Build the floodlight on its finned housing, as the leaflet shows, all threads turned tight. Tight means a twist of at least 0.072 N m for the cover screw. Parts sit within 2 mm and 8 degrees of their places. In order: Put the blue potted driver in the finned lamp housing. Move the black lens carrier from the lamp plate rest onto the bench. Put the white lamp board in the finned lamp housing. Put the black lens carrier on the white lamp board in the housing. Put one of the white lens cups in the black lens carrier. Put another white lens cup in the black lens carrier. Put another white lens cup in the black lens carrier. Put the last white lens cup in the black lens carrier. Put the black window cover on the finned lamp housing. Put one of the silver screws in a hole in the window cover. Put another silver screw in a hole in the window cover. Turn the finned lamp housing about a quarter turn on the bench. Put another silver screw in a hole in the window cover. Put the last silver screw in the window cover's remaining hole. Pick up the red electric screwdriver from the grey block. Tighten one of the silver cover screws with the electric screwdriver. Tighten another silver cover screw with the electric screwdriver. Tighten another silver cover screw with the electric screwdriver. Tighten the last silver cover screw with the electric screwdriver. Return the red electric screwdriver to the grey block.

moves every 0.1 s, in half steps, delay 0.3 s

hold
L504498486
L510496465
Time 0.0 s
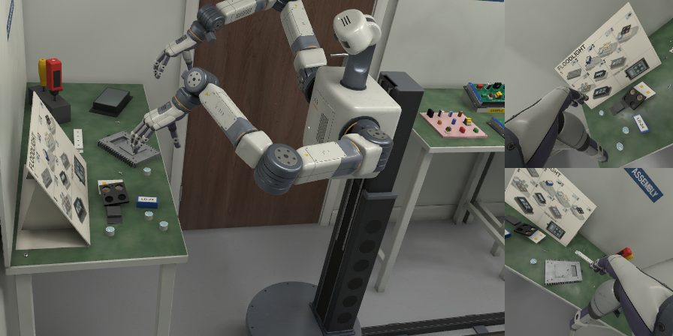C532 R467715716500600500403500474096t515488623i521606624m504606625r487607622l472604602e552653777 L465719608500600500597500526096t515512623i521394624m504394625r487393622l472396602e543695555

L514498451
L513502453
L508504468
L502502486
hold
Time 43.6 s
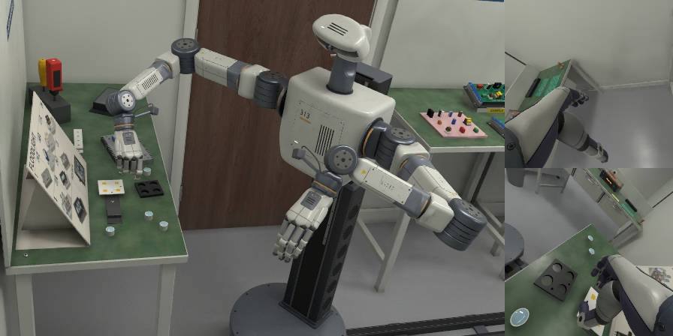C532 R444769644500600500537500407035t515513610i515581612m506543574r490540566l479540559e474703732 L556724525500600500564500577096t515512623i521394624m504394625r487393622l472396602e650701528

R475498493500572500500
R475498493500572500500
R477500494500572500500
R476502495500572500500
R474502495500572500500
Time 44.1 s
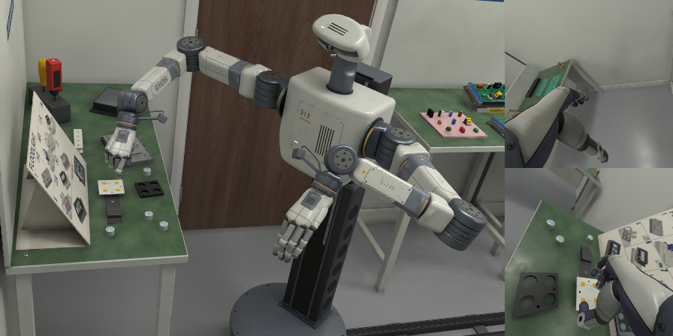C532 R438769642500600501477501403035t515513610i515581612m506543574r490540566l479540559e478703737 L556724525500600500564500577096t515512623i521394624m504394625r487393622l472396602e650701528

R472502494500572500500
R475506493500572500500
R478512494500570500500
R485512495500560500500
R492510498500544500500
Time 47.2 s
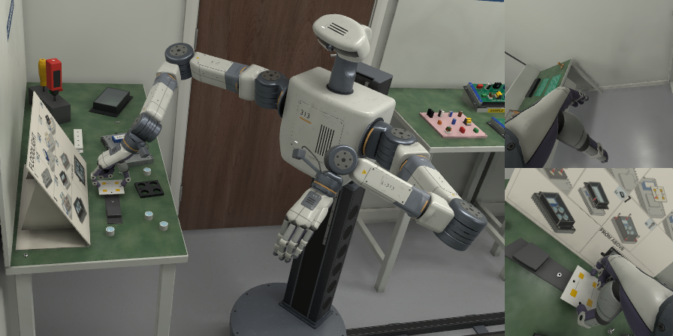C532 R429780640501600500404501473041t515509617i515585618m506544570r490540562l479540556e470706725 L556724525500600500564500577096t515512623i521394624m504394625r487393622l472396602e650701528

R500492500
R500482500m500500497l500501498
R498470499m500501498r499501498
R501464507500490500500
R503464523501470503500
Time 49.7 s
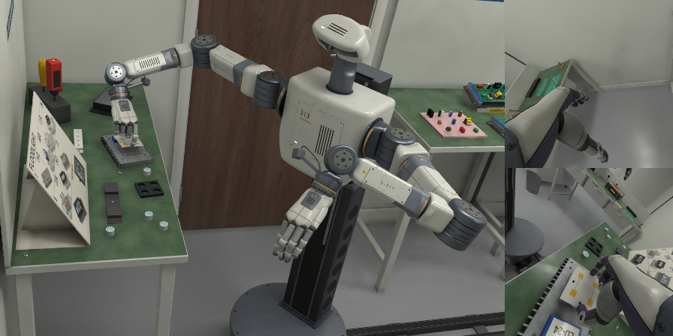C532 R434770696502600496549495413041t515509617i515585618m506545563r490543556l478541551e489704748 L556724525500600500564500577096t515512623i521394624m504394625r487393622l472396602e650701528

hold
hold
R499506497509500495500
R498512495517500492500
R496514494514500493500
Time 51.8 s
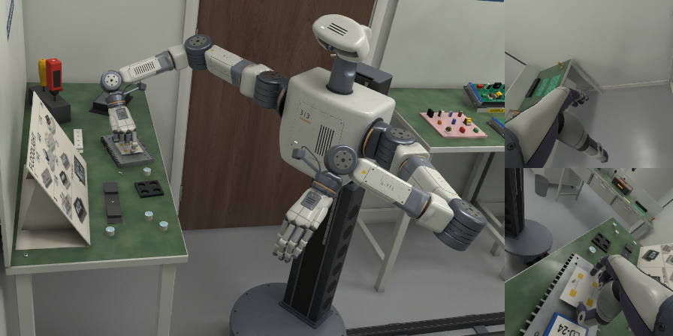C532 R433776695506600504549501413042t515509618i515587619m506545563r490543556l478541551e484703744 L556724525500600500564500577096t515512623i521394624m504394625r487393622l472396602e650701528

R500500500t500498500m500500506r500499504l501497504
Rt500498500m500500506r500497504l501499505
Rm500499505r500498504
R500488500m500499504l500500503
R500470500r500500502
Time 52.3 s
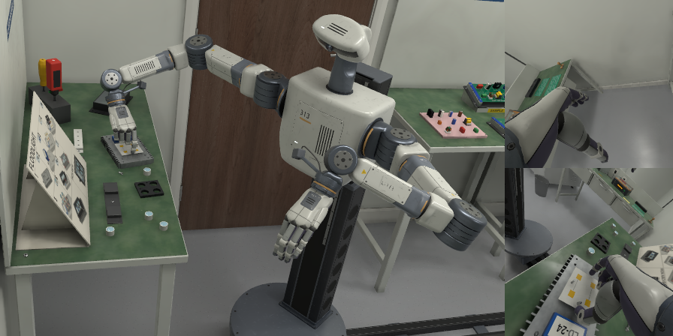C532 R433775695506600504549501413046t515506622i515589623m506544569r490541560l479539555e485703744 L556724525500600500564500577096t515512623i521394624m504394625r487393622l472396602e650701528

R500464500r500500502l500500501
hold
R500494500r500501501
Rt499500500r500501501
hold
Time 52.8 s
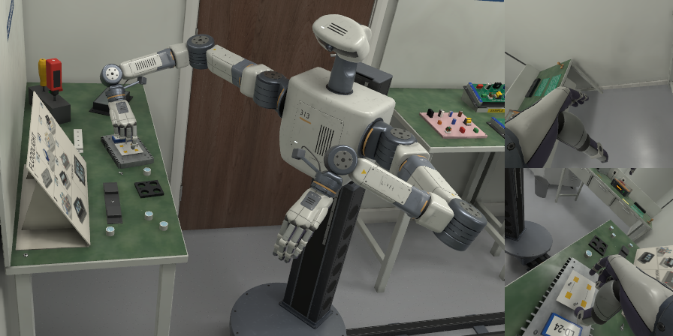C532 R433770695506600504549501413046t515505622i515589623m506543574r490539565l478539559e486703745 L556724525500600500564500577096t515512623i521394624m504394625r487393622l472396602e650701528

hold
Rt500498501i501503501m500500505
Rt501493502i504506502m499502521
Rt501489502i505512502m498523542
Rt501486500i506510501m500555544
Ri505506500m501553527
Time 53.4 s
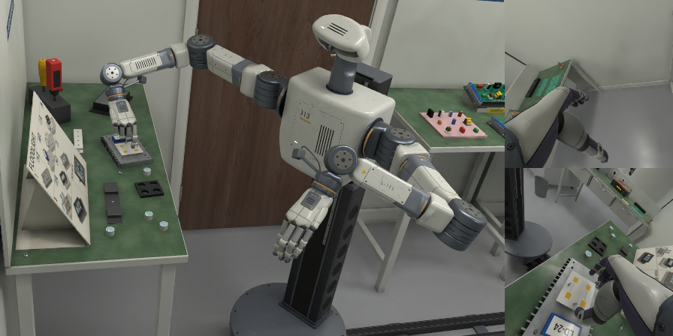C532 R433770695506600504549501413048t514504623i515591624m506543577r490540566l478539559e486703745 L556724525500600500564500577096t515512623i521394624m504394625r487393622l472396602e650701528

Ri504505499m502537508
Rm501517500
hold
hold
hold
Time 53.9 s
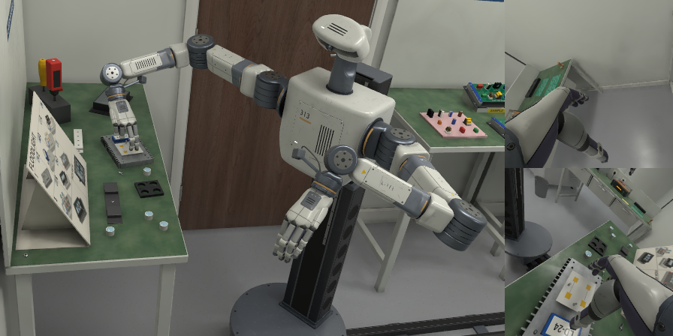C532 R433770695506600504549501413096t515488623i523604625m506598626r490540566l478539559e486703745 L556724525500600500564500577096t515512623i521394624m504394625r487393622l472396602e650701528

R513486477500502500500t500507501i500495501m500495499
R526474453499504502500
R539476425498506504500i500495501m500495500
R547486412498506504500t500504501i500497501m500498501
R550498404497506503500t499500500i500498500m500498500
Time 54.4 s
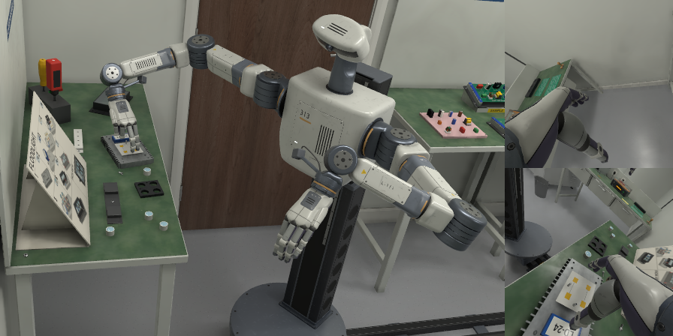C532 R434769694506600504549501413096t515490623i524604625m506605625r490540566l478539559e486703746 L556724525500600500564500577096t515512623i521394624m504394625r487393622l472396602e650701528

R551504402497506503500t500499500
R551512402497506503500m500499500
R553516403497506503500
R553522403497506503500
R548526410497508503500
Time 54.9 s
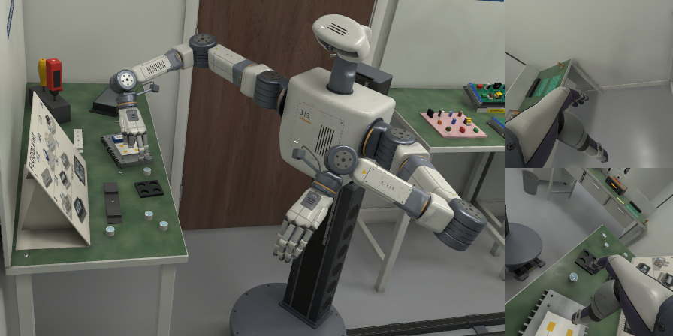C532 R446766670503600503544501410089t515495624i524598625m506599625r490540566l478539559e486702745 L556724525500600500564500577096t515512623i521394624m504394625r487393622l472396602e650701528

R537532429497506503500
R524534456498504504500
R511522481
R505508494
hold
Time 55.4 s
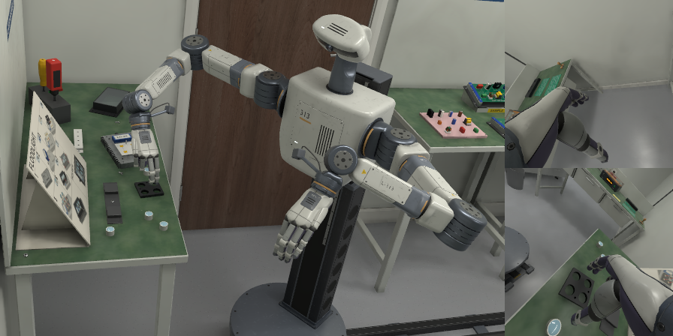C532 R457772650501600501540500408089t515494624i524599625m506599625r490540566l478539559e480702740 L556724525500600500564500577096t515512623i521394624m504394625r487393622l472396602e650701528

hold
hold
R494510499
R490522498500498500500
R493530497
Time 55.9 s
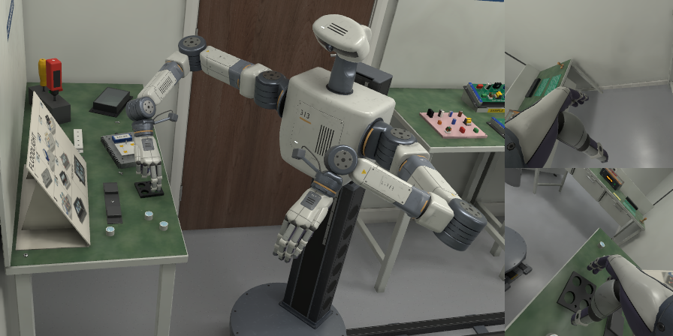C532 R459775647500600500539500408089t515494624i524599625m506599625r490540566l478539559e479703739 L556724525500600500564500577096t515512623i521394624m504394625r487393622l472396602e650701528

R496530498
R498526499
R500520500
hold
hold
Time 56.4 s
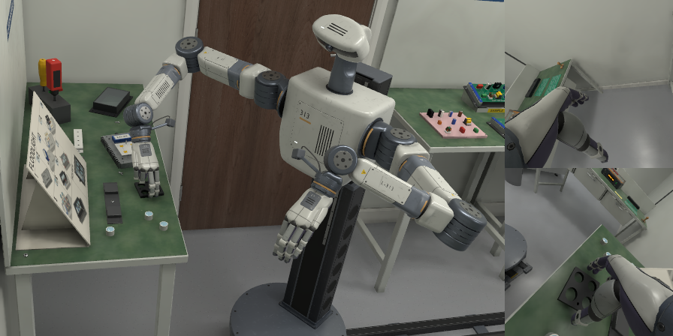C532 R458780647500600501540500408089t515494624i524599625m506599625r490540566l478539559e477703736 L556724525500600500564500577096t515512623i521394624m504394625r487393622l472396602e650701528

R499504502500500500500
Rt500507500i500494500m500494500
Rt500506500i500497500m500499500
Rt500506501i500497500m500496500r500500499
Rt500512501i500494501m500491500r500500497l501500498
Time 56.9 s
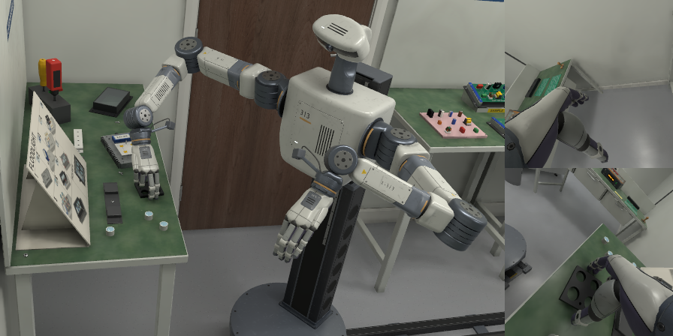C532 R458782647500600500540500408089t515495624i524598625m506599625r490540566l478539559e477703736 L556724525500600500564500577096t515512623i521394624m504394625r487393622l472396602e650701528

Rt500518501i499490501m500488500
R500502500r500500497l501500497
Rt501516499i499492500m500493500r500500497
Rr500500497l500500498
Rt501516499i500492500r500500497l500500498
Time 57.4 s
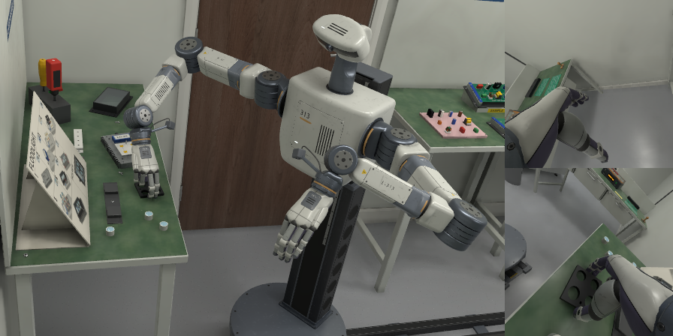C532 R458782647500600500540500408072t515504625i524591626m506591625r490540563l479539557e477703736 L556724525500600500564500577096t515512623i521394624m504394625r487393622l472396602e650701528

Rr500500497l500501498
hold
Rr500501498l500501498
R500498500
R500490500
R500480500m500493500r499501499l500501499
R498470499
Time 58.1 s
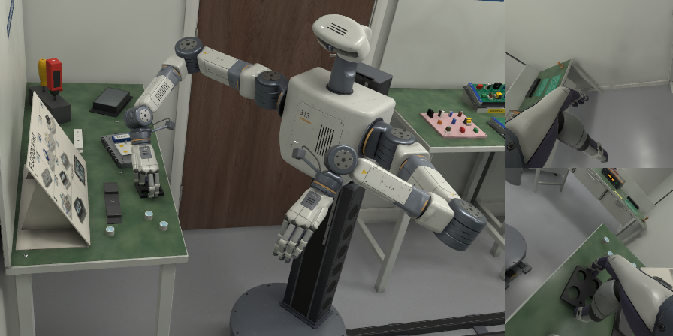C532 R458782647500600500540500408071t515504625i524591626m506591625r490540558l479540553e477703736 L556724525500600500564500577096t515512623i521394624m504394625r487393622l472396602e650701528

R496464509500510500500
R489460524500528500500r500501499e533500537 Le501500498
R479462545500546500500e552500555 Le501500498
R468464565500558500500e568498562
R462470577500566500500e575492563
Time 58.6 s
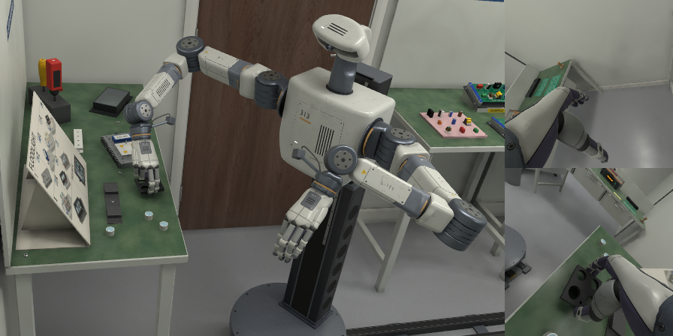C532 R457777647500600500538500407071t515505625i524591626m506591625r490542557l478542552e478703738 L556724525500600500564500577096t515512623i521394624m504394625r487393622l472396602e650701528

R461478581500568500500e573494557
R461480581500568500500
R460484583500568500500
R460488583500568500500
R459492585500568500500
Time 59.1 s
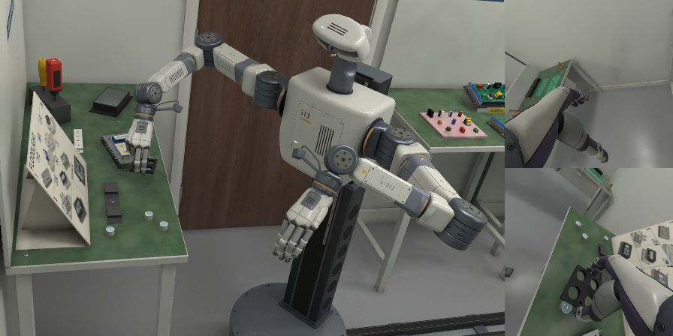C532 R449768665500600500483500401071t515505625i524591626m506591625r490542556l478542551e498702755 L556724525500600500564500577096t515512623i521394624m504394625r487393622l472396602e650701528

R457496584500568500500e544488520
R457502584500568500500e540490518
R465510572500560500500e524496509
R477520551502548501500e515498507
R485520528502532501500
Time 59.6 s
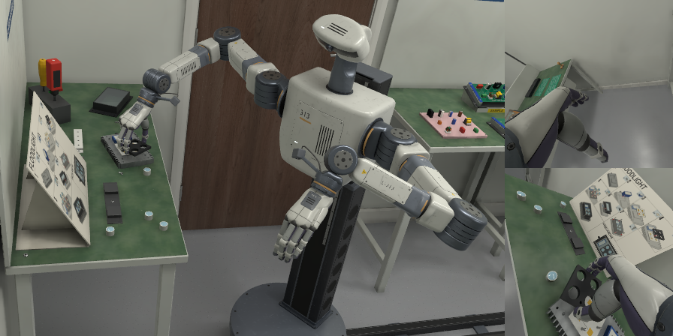C532 R439766684500600500436500423071t515505625i524591626m506591625r490542556l478542551e509698761 L556724525500600500564500577096t515512623i521394624m504394625r487393622l472396602e650701528

R493510510500514500500
hold
hold
R503504503503500503500
R504510506506500505500
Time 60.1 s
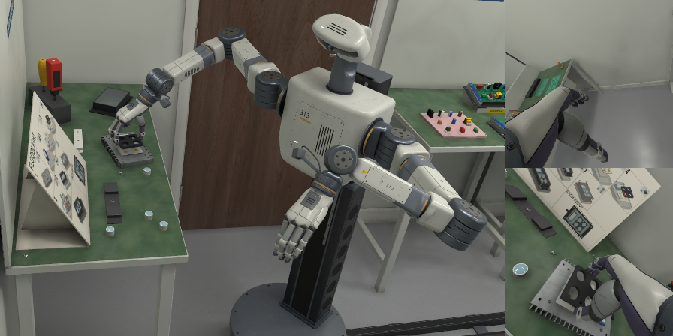C532 R434769695500600500413500451071t515505625i524591626m506591625r490542556l478542551e512698762 L556724525500600500564500577096t515512623i521394624m504394625r487393622l472396602e650701528

R504512506505500504500
R502512501
R500512500
R498512499
R500510500
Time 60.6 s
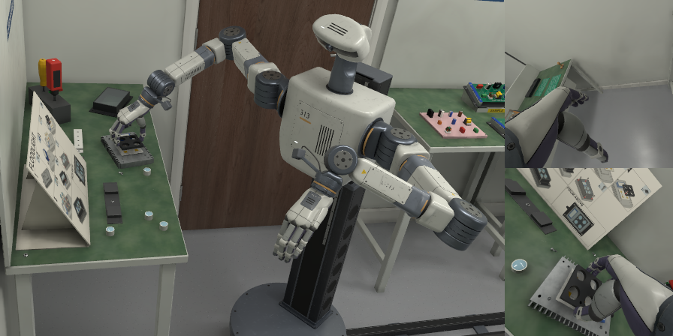C532 R434771696498600503413499451071t515505625i524591626m506591625r490542556l478542551e513698762 L556724525500600500564500577096t515512623i521394624m504394625r487393622l472396602e650701528

R500510500
R500510500
R500510500
hold
hold
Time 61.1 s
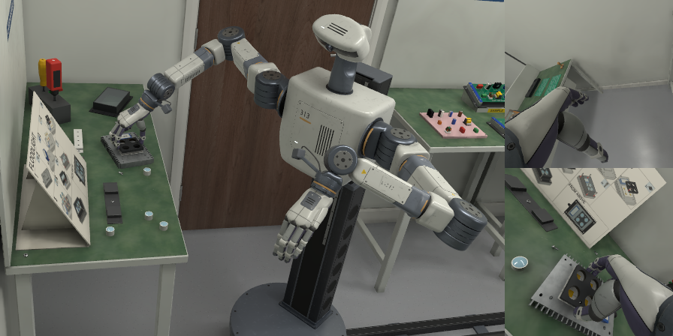C532 R434774696498600502413499451071t515505625i524591626m506591625r490542556l478542551e512698762 L556724525500600500564500577096t515512623i521394624m504394625r487393622l472396602e650701528

hold
Rt501512500i499494500m500495499
Rt500504500i500498500m500498500
Rt500499500i500501500m500501500
Rt500497500i500503500m500503500
Rt500495500i500505500m500505500
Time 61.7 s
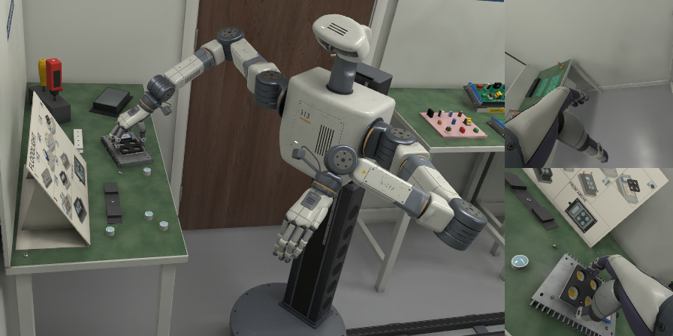C532 R434775696498600502413499451071t515505625i524591625m506591625r490542556l478542551e512698762 L556724525500600500564500577096t515512623i521394624m504394625r487393622l472396602e650701528

Rt500494500i500505500m500505500r500500503l500499501
Ri500502500m500503500r500499504l501497503
Rr500498507l501498505
Rl500499503
Rr500499505l500500502
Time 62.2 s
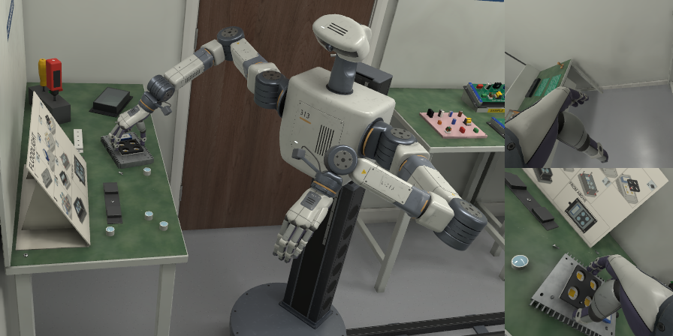C532 R434775696498600502413499451082t515499625i524596626m506596625r490542557l478541552e512698762 L556724525500600500564500577096t515512623i521394624m504394625r487393622l472396602e650701528

Rr500500502l501499502
Rr500500502l501499502
Rl500500502
hold
R500496500
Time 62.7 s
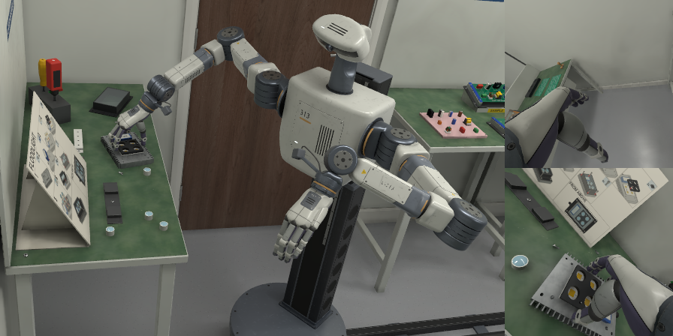C532 R434775696498600502413499451085t515496625i524596626m506597625r490540565l479538557e512698762 L556724525500600500564500577096t515512623i521394624m504394625r487393622l472396602e650701528

R500486500l500500501
R500474500
R500466500
R508464488t500511500i500489500m500488500
R521466468
R538476445498500499500t500511500i500489500m500488500e496510498
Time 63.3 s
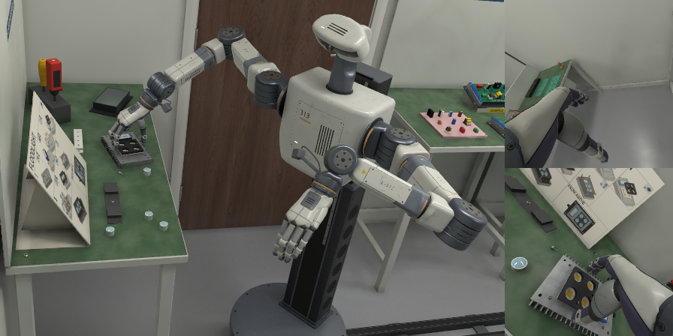C532 R434771696498600502413499451085t515496625i524596626m506597625r490540566l478539559e512698762 L556724525500600500564500577096t515512623i521394624m504394625r487393622l472396602e650701528

R551492427497500497500t500510500i500489500m500488500e486518496
R561508416497498497500t500510500i500489500m500489500
R562520412t500510500i500495500m500495500
R554528426499498497500t500499500
R538534445t500503499i500496499m500496499r500500499l501501499
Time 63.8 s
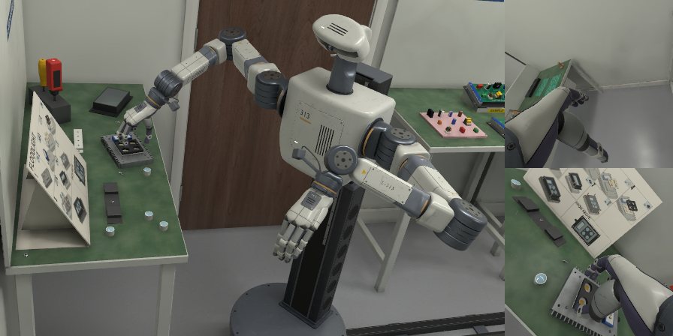C532 R442766685499600501413499451053t515512625i524580626m506580625r490540566l478539559e512698762 L556724525500600500564500577096t515512623i521394624m504394625r487393622l472396602e650701528

R520530470498500499500t500503500i500497500m500498500r500501500l501500500
R510516487498500499500t500507499i500497499m500498499r500500499
Rt500502500i500501500m500500501r500500501l500500501
Ri500501500
hold
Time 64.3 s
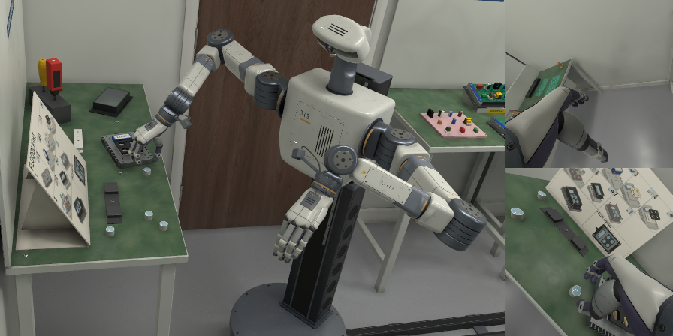C532 R452773670500600500413500450040t515519624i524574625m506574625r490540566l479539559e503701758 L556724525500600500564500577096t515512623i521394624m504394625r487393622l472396602e650701528

R497502501
R498510499
R501522498
R502528496
R501530498
R498526499
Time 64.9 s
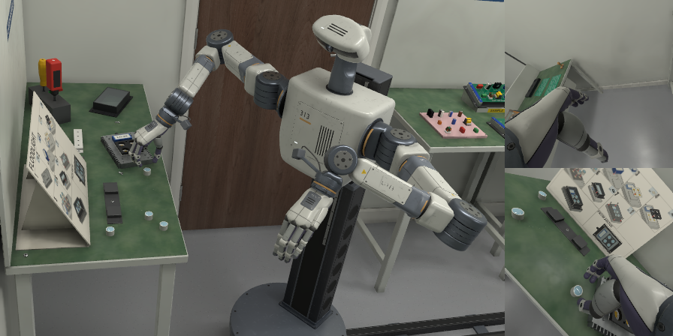C532 R453774670500600500413500450039t515520624i524574625m506574626r490540566l479539560e502701757 L556724525500600500564500577096t515512623i521394624m504394625r487393622l472396602e650701528

R500520500
R500512500
hold
R500500500
hold
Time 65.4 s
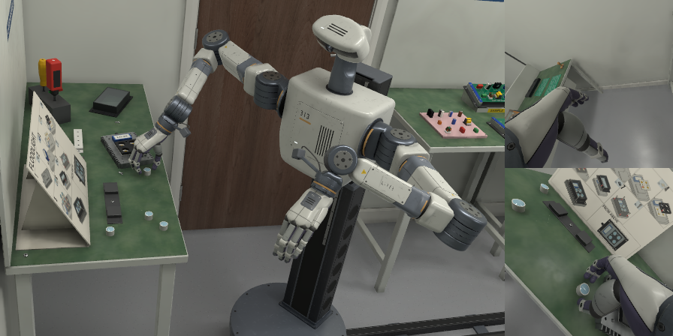C532 R453780670500600500413500450039t515520624i524574625m506574626r490540566l479539560e499701756 L556724525500600500564500577096t515512623i521394624m504394625r487393622l472396602e650701528

Rt500511500i500489500m500487499
hold
Rt500510500i500489500m500494500
Rt500504500m500497500
Rt500501500i499499500m500499500
Rt501505498i499498499m500497499r500500498l500500498
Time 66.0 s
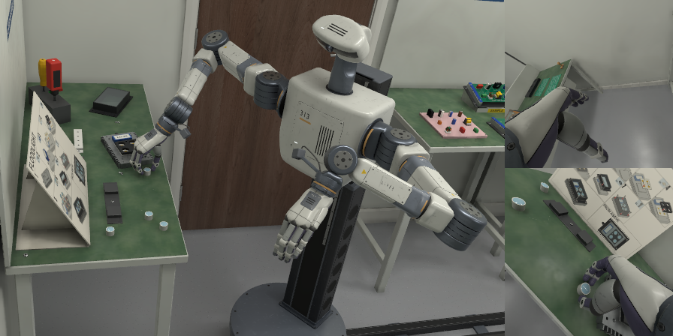C532 R453781670500600500413500450019t515529624i524565625m506563625r490540566l479539560e499701756 L556724525500600500564500577096t515512623i521394624m504394625r487393622l472396602e650701528

Rt501510497i499496498m500496498r500500497l501500497
Rt501510497i499495498m500496498r500500497
Rt500507499m500496499r500500497l501501497
Rr500500497
Rr500500497l500500498
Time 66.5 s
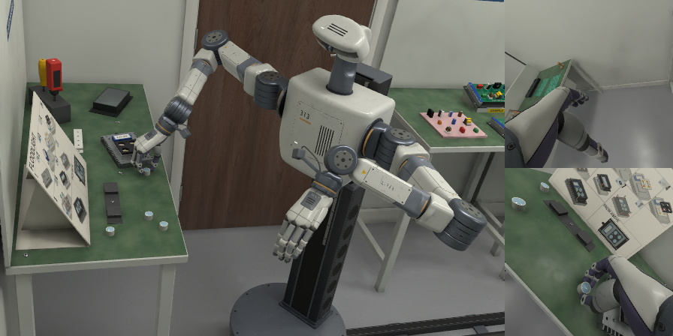C532 R453781670500600500413500450017t515531624i524564625m506562625r490540565l479539558e499701756 L556724525500600500564500577096t515512623i521394624m504394625r487393622l472396602e650701528

Rt501507498r500500497l500500498
hold
Rr500501497l500501498
R500492500e503506503
R500484500e508506506
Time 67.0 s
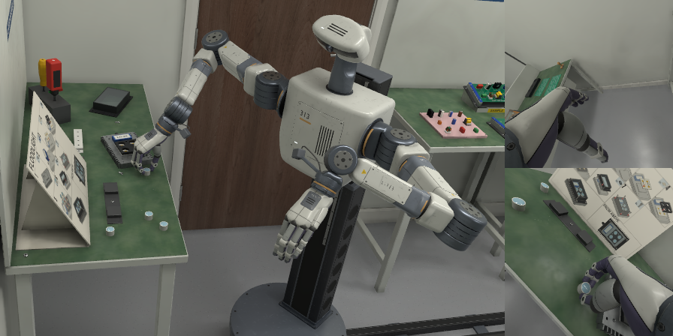C532 R453781670500600500413500450017t515530625i523564625m507561625r490540560l479540554e499701756 L556724525500600500564500577096t515512623i521394624m504394625r487393622l472396602e650701528

R500474500r499501499l500501499
R498468504
R486462516500506500500
R473460530500510500500r500501499
R456462548500514500500
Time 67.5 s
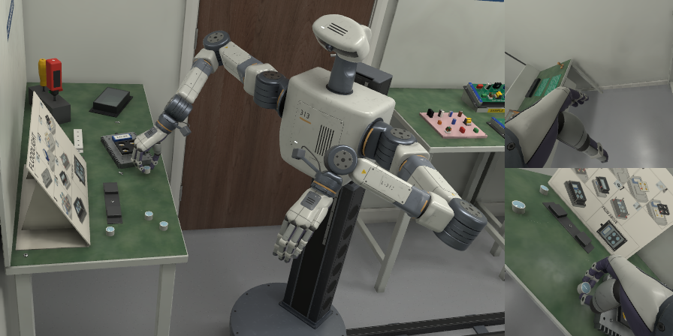C532 R453777670500600500413500450017t515530624i523564625m507561625r490541557l478541552e501702757 L556724525500600500564500577096t515512623i521394624m504394625r487393622l472396602e650701528

R443470562500516500500e530494516
R434476571500518500500e525498512
R434484573500518500500e520502509
R434492573500518500500
R435500569500518500500
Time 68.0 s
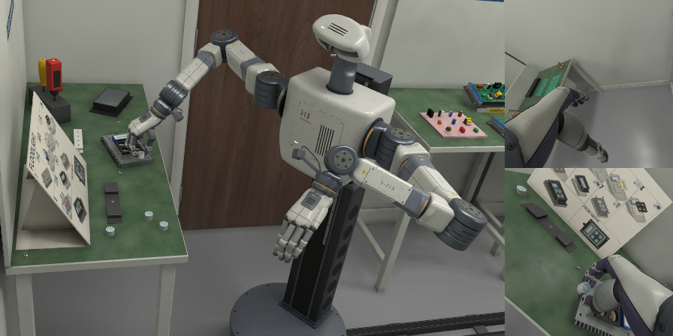C532 R443768680500600500409500459017t515530624i523564625m507561625r490542557l478541552e508700760 L556724525500600500564500577096t515512623i521394624m504394625r487393622l472396602e650701528

R449510554502514501500
R465518537502510501500
R485516518t500509497i500495499
Rt500507498i500496499
R500500500
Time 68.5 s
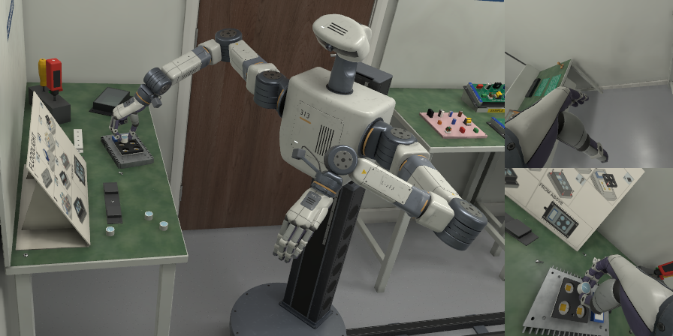C532 R429767696500600500404500472017t515530624i523564625m507561625r490542557l478541552e509700761 L556724525500600500564500577096t515512623i521394624m504394625r487393622l472396602e650701528

hold
R500500500500502500500t501507498
hold
hold
hold
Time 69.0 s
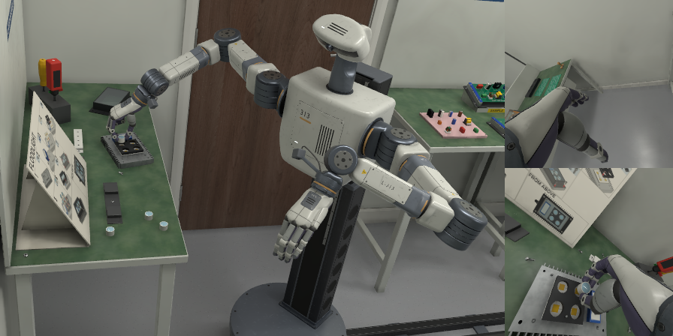C532 R427769698500600500403500474017t515531624i524564625m507561625r490542557l478541552e508699760 L556724525500600500564500577096t515512623i521394624m504394625r487393622l472396602e650701528

R502506501
R504510502
R504512502
R502510501
R499508502
R499508502
